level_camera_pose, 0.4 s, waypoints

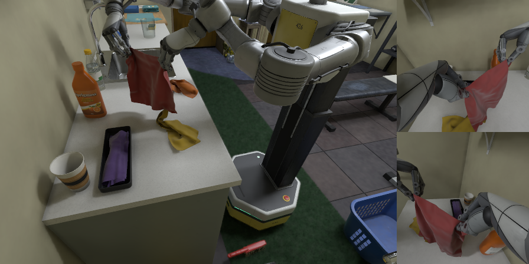R -269 302 808, 38 90 -19, -31 -7 -95, 0, tips 17 43 135, 26 52 135, 7 53 137, -11 51 131. L -105 303 713, -34 90 26, 75 9 66, 0, tips 18 -45 135, 27 -55 136, 6 -56 136, -11 -51 132. Base. Camera 1505, 2 66 75, 100 -3 0
R433576452538590481469493405000t500500500i500500500m500500500r500500500 L474576428466590526575509566000t500500500i500500500m500500500r500500500 B500500500

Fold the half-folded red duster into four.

Rt502519493i497489495m499493495 L473576428t503480492i496512495m500507497
